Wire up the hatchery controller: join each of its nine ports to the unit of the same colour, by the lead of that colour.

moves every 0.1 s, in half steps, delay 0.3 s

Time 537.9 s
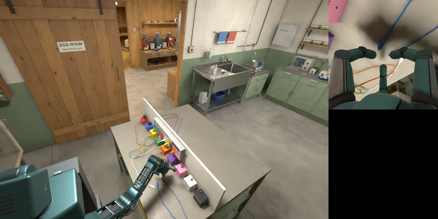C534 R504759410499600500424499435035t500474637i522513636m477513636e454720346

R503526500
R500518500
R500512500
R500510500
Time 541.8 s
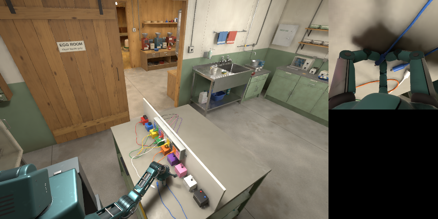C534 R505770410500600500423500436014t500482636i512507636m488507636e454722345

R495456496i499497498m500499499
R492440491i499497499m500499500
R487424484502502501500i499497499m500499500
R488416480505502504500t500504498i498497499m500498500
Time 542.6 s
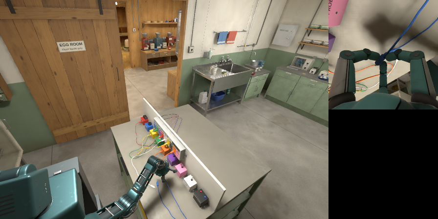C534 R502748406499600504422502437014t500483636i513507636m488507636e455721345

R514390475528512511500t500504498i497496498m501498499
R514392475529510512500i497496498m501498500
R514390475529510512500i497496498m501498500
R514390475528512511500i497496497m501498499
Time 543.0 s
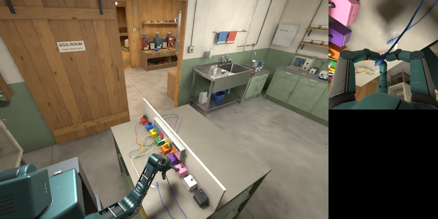C534 R504725401494597522417508444014t500483636i512507635m488507635e463716343

R514392475528512511500t500503498i499497498m499499500
R512392476529510512500i499497498m499499500
R512392476529510512500i499497499m499498500
R512392474529512509500i499497499m500498500
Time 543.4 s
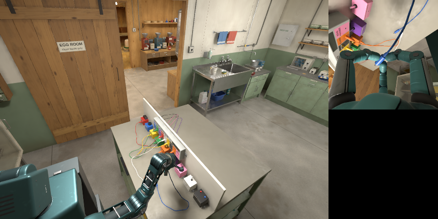C534 R507702397489590543412512453014t500483636i512507636m488507636e473708340

R514392475529512509500i498497499m500498500
R512392476528512511500i498497498m500498499
R512392476529510512500i498497498m500498499
R512392476531510510500i498497498m499498499
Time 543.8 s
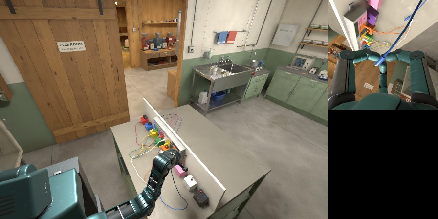C534 R510679392488577562408514464014t500483636i513507636m488507636e483697336

R514392475529512509500i498497498m499498500
R511392475529512509500i498497498m499498500
R511394475531512510500i498497498m500498500
R512392476531512510500i498497498m500498500
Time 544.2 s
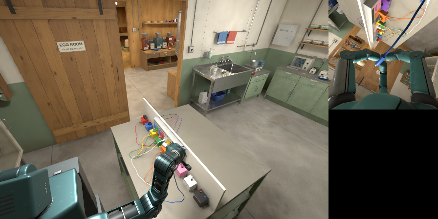C534 R512658388487563576405513473014t500483636i513507636m488507636e489688331

R512392476529512509500i498497498m500498500
R512392476529510509500i498497498m500498500
R512392476531510510500i498497498m500498499
R509394477529512512500i498497498m500498499
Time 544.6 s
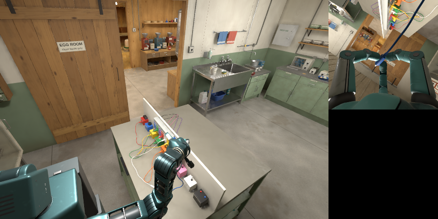C534 R515632383491542590402510486014t500483636i513507636m487507636e495673324

R509396477528512511500i498497498m499498499
R510400479528512508500i498497498m499498500
R509418484523510507500i498497498m499498500
R506442487517506504500i498497498m500498500
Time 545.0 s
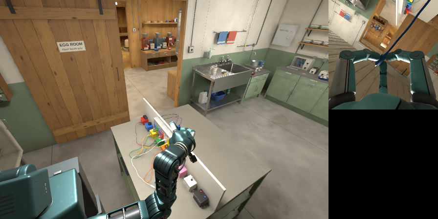C534 R518608378496522597400504495014t500483636i513507636m488507635e497661318

R504470493510504503500t500504498i498497498m500497500
R501490498i497496497m501497499
R499498502500500500500t500503498i498497498m500498500
R499500502i498497498m499498499
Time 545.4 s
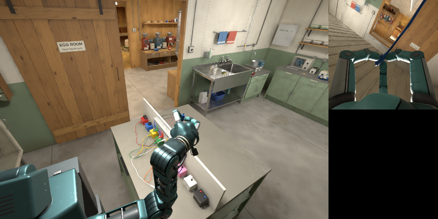C534 R520592375501507600400500501014t500483636i512507636m487507636e497654316

Ri499497499m499498500
Ri499497499m499498500
Ri499497498m500498500
Ri498497498m500498499
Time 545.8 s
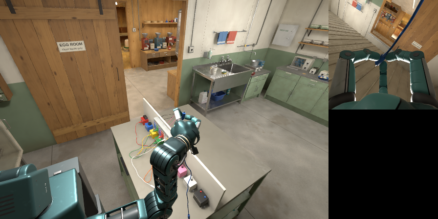C534 R520592375502507600400500502014t500483636i512507635m488507636e497654316

Ri498497498m500498499
Ri498497499m500498500
Ri498497498m499498500
Ri498497498m499498500
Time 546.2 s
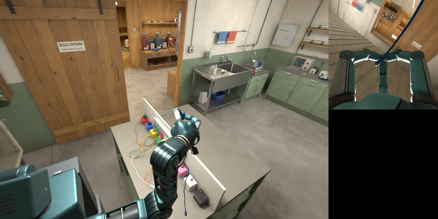C534 R520592375502507600400500502014t500483636i513507635m488507636e497654316

Ri498497498m500498499
Ri498497498m500498499
R495488496503500500500i498497499m500498500
R489470491508500499500i498497498m499498500
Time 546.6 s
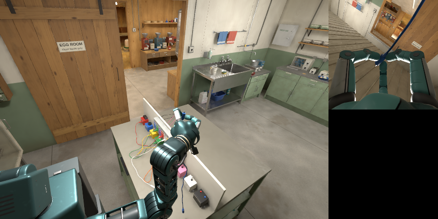C534 R520592375502507600400500502014t500483636i512507635m487507636e497654316

R482444484517500499500i498497498m499498500
R474422478524500500500i498497498m500498499
R470406474528500501500i498497498m500498499
R467400474530502499500i498497499m500498500
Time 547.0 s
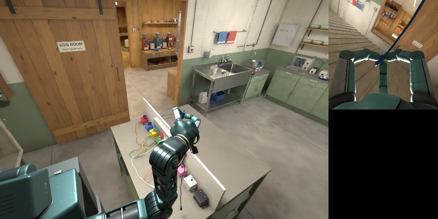C534 R519588374502503600400500502014t500483636i513507636m487507636e497651315

R467402474530502499500i498497498m499498500
R468406476528500498500i498497498m500498500
R476424479523500498500t500504498i498497498m500497499
R483448486516500500500i497496498m501497499
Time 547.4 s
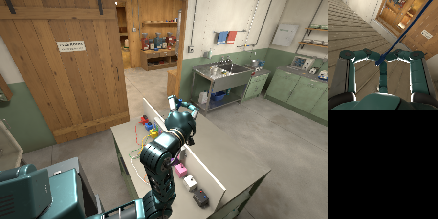C534 R513570369502485599400500502014t500483636i512507636m488507635e496645313

R492474494510500501500i497496498m501497499
Ri497496498m501497499
Ri498497498m500498500
R500500500t500503498i499497498m499498500
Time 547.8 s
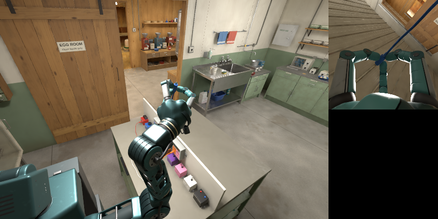C534 R508553364502469595400500502014t500483636i512507636m488507636e494637311

Ri499497499m499498500
Ri498497498m499498499
Ri498497498m500498499
R498500499i498497498m500498499
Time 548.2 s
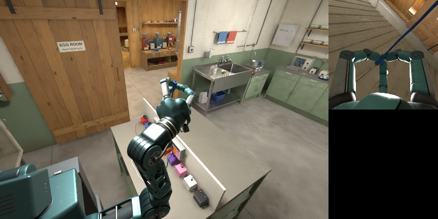C534 R508552364502467594400500502014t500483636i512507636m488507636e494637311

Ri498497499m500498500
Ri498497499m500498500
Ri498497499m500498500
Ri498497498m500498499
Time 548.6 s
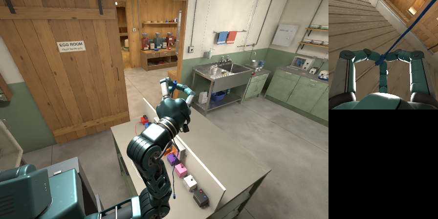C534 R507552364502467594400500502014t500483636i512507635m487507636e494637311

Ri498497498m500498499
Ri498497498m500498499
Ri498497498m499498500
Ri498497498m499498500 B498500500
